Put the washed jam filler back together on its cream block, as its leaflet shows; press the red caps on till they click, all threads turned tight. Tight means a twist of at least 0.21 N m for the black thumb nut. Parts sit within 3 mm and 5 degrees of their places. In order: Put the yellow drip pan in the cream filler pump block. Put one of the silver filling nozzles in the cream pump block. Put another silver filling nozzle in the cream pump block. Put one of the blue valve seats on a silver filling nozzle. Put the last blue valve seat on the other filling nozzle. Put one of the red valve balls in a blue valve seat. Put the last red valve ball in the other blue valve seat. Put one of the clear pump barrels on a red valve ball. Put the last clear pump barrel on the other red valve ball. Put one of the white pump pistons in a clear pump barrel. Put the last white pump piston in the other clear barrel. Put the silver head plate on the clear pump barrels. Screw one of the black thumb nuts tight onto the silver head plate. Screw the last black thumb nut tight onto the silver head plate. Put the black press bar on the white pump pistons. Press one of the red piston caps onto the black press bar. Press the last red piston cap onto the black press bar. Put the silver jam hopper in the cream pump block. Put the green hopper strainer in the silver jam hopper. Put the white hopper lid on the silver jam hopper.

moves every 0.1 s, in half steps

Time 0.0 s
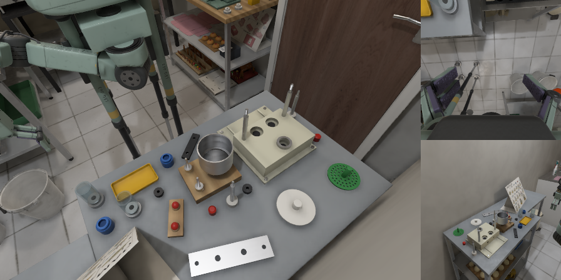C552 R366621337500600500413500450120e339589418

hold
R500496500
R500484500e500484500
R500474500e500474500
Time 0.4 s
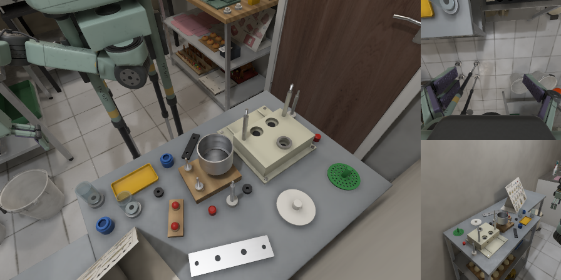C552 R366619337500600500413500450120e339588418

R500478500e500476500
hold
hold
hold
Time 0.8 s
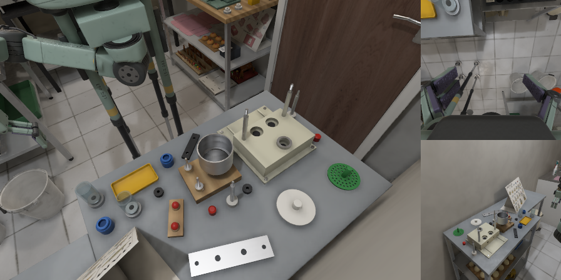C552 R366617337500600500413500450120e339585418

hold
hold
R518472497500482500460
R540448494503462500460e514472468
R571452489506444501460e522460452
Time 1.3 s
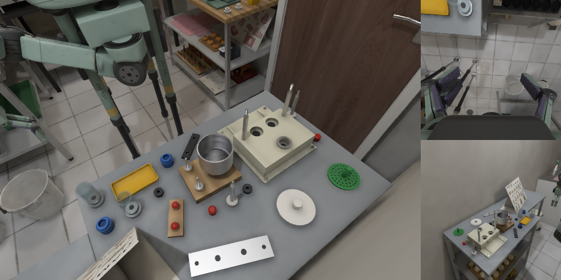C552 R371610336500600501424501435110e340582415

R596476486507434503460e525470438
R612498484505430504460e524490424
R616512486505430504460e526496423
R613526490504432502460e529492430
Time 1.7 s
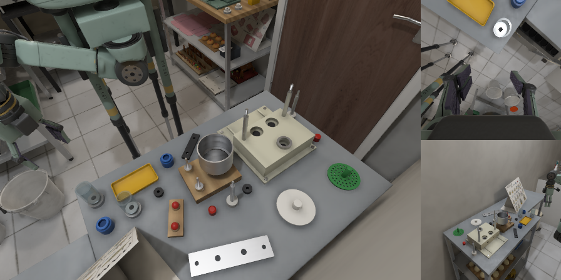C552 R394610333495600504465502406074e345578400

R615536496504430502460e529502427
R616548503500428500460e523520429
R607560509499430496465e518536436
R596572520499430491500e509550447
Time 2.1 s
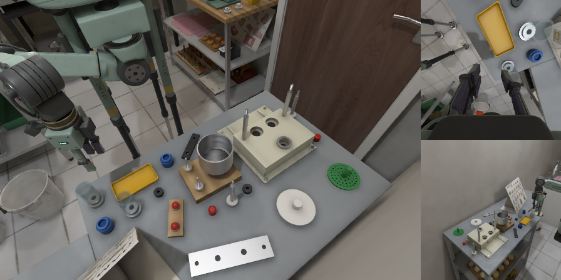C552 R418621334494600502517503401038e350581386

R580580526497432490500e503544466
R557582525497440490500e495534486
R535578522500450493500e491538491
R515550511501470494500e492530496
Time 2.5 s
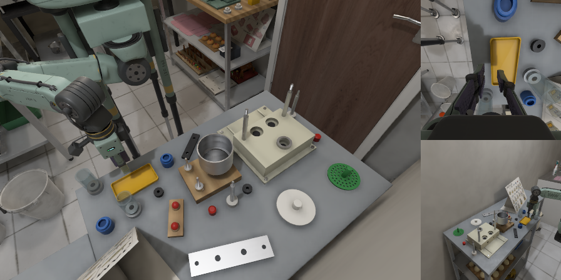C552 R428636338498600500553501415026e351589380

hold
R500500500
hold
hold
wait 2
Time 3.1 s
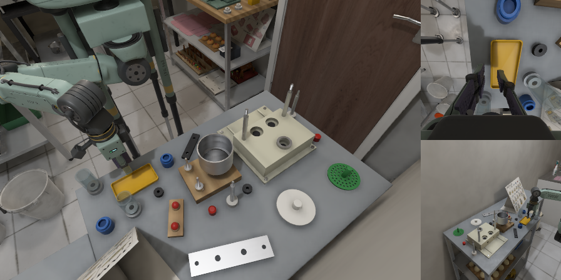C552 R429638339500600500556500417026e350591380

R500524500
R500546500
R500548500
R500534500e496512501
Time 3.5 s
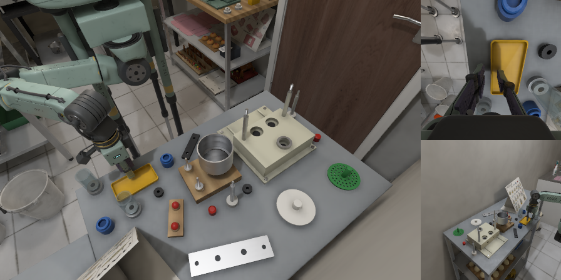C552 R429646339500600500556500417026e349595379

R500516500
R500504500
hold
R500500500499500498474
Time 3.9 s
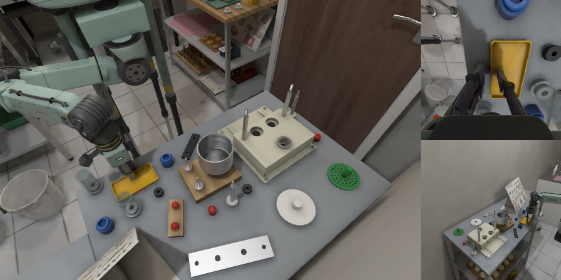C552 R429648339500600500556500417026e349595380

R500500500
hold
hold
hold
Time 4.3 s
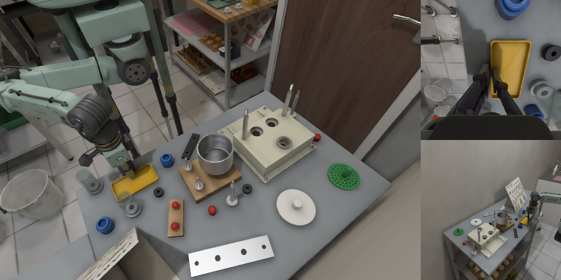C552 R429648339501600500556499417003e349596380

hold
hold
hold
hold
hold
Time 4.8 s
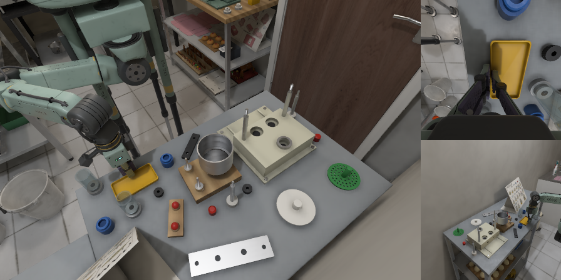C552 R429648339501600500556499417002e349596380

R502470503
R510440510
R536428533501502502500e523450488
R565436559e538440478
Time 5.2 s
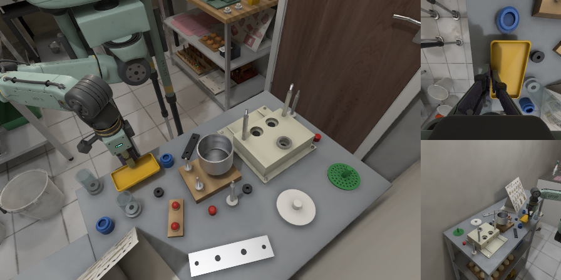C552 R432638342500600500555499417002e351590379

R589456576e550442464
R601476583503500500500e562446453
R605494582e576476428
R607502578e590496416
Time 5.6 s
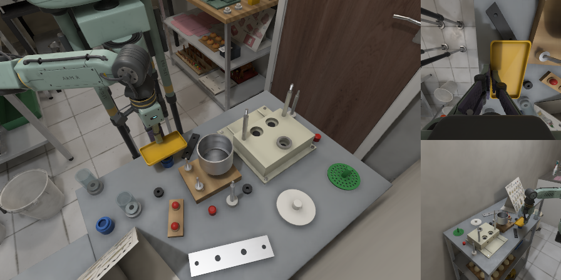C552 R455632360499600500555501417002e364579369

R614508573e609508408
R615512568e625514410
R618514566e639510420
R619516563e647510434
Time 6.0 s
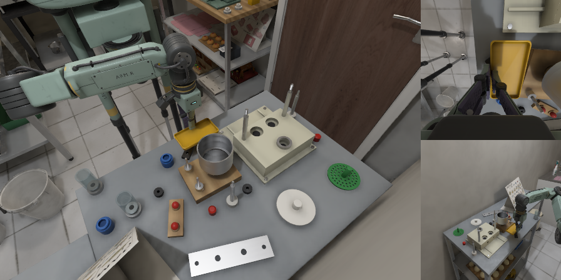C552 R479634374499600501555501417002e390580351

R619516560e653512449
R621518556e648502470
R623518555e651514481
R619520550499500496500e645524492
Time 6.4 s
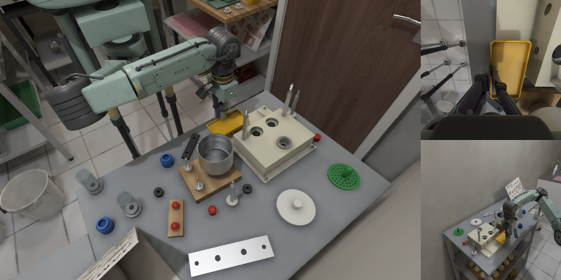C552 R505637386498600501555502417002e422582343

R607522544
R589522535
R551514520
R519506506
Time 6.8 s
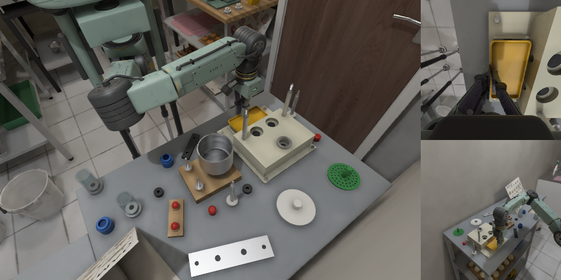C552 R520641392500600501555501417002e443585344

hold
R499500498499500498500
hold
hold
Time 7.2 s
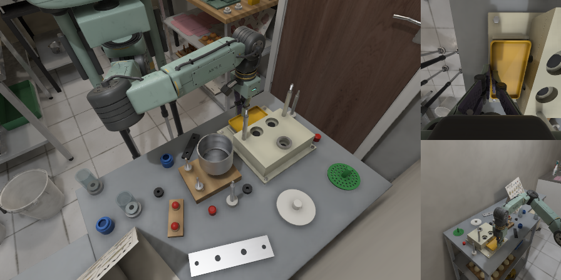C552 R520641392501600500555500417002e443585344

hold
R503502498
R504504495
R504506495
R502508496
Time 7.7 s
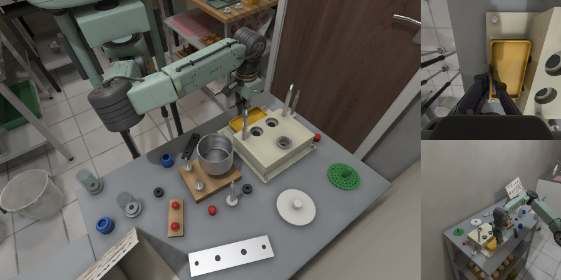C552 R520642391501600500555500417002e443585344

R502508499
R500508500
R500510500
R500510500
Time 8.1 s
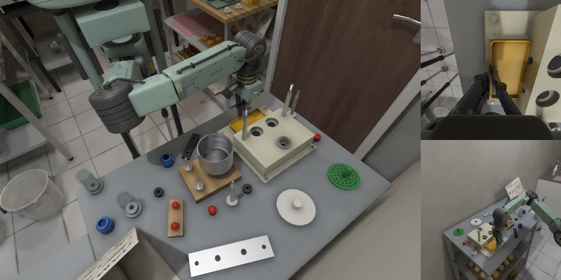C552 R521644391501600500555500417002e443586344

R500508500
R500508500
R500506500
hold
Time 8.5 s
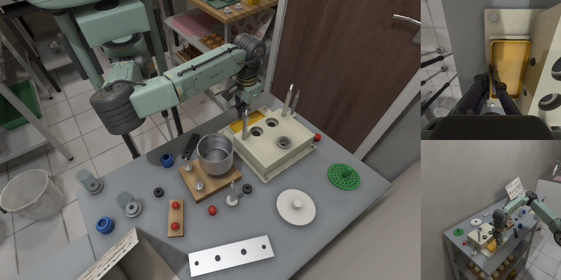C552 R521645391501600500555500417002e444587344

R500502500
hold
hold
R500502500500500500512
R500500500
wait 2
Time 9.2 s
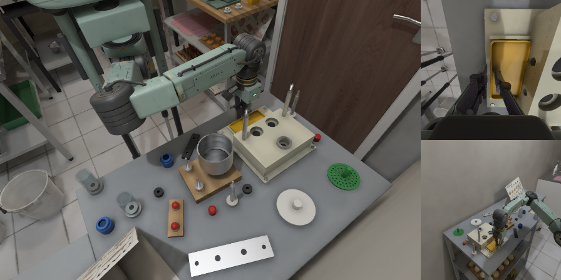C552 R521645391500600500555500417018e444587344

hold
R499470498e493482505
R497438495503498498500e485472506
R487404482505496494500e462472502
